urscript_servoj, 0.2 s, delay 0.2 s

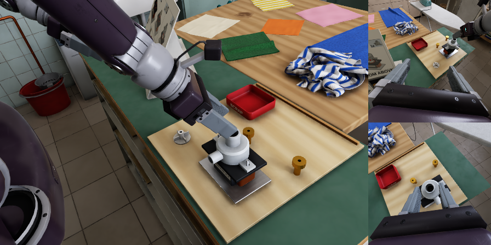R joints -9 -16 63 103 -89 24 -57, 438 -218 1053, 52 -32 -79, -52 -85 0, 46. L joints 15 -3 21 138 98 49 23, 389 103 1147, 54 -63 -56, -80 -60 -8, 94. Torso joints 784. Base. Camera 166 -499 1393, 42 64 -65, 76 -63 -14
servoj([-0.1615, -0.2842, 1.0959, 1.7906, -1.5577, 0.4124, -0.9869]) # right
rq_move(130) # right
servoj([0.2600, -0.0451, 0.3617, 2.4124, 1.7072, 0.8608, 0.3953]) # left
rq_move(0) # left
set_torso([0.784])
set_base([0.000, 0.000, 0.0000])

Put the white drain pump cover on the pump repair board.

servoj([-0.1405, -0.2296, 1.0989, 1.7510, -1.6160, 0.4017, -0.9431]) # right
servoj([0.2591, -0.0411, 0.3661, 2.4094, 1.7118, 0.8607, 0.3890]) # left
set_torso([0.785])
set_base([0.000, 0.000, 0.0001])
